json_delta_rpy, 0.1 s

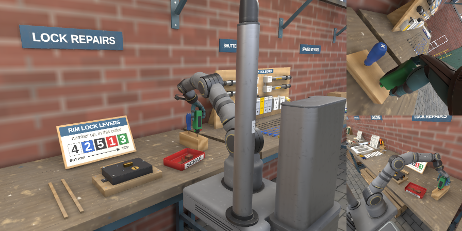R 557 -235 1063, -5 0 -100, 10 -100 0, 66, tips 14 0 105, 20 78 105, 5 78 105. Base. Camera -431 655 1352, 79 -57 -20, -59 -81 -3

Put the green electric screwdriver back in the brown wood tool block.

{"arm": {"position": {"x": 0.0, "y": 0.0, "z": 11.6}, "grip": 0.83}}
